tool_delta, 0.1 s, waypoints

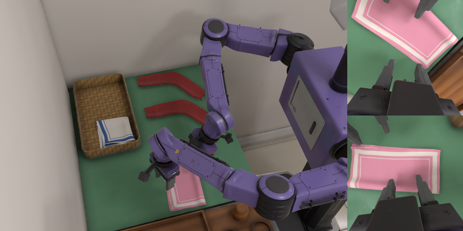R 63 1150 720, -42 90 -13, -41 -6 91, 48. L -22 1126 629, 0 100 0, 60 0 -80, 48. Base. Camera 1976, 0 78 62, 100 -1 0

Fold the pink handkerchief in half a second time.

R481486518495505523500 L523458505498495548500 B500500499
